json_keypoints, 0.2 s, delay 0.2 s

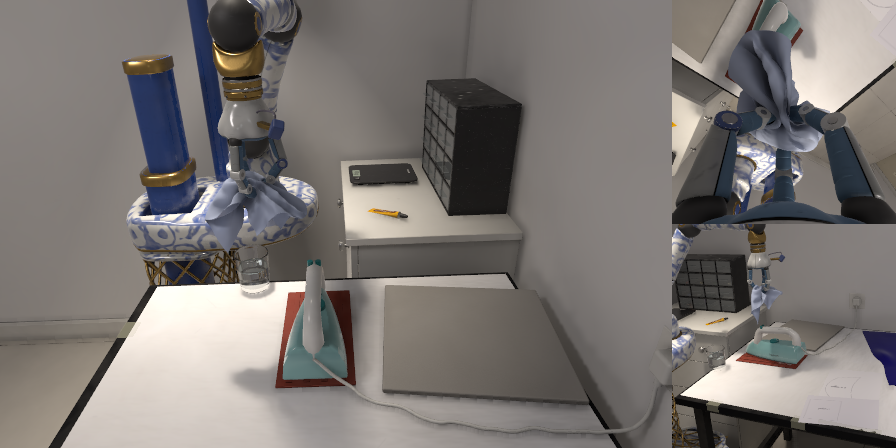R 150 -461 338, 0 0 -100, -99 -13 0, 9, tips 0 -14 145, 10 6 145, -10 5 145. Camera 286 -1172 618, 0 90 -45, 100 -1 -4
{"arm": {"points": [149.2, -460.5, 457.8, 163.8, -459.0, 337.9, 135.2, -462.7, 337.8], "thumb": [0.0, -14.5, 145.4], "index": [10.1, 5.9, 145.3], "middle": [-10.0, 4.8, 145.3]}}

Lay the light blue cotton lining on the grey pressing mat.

{"arm": {"points": [245.8, -449.3, 466.6, 255.7, -445.4, 346.7, 237.3, -453.3, 346.6], "thumb": [0.0, -13.2, 145.1], "index": [7.7, 4.1, 144.1], "middle": [-6.8, 3.4, 143.9]}}
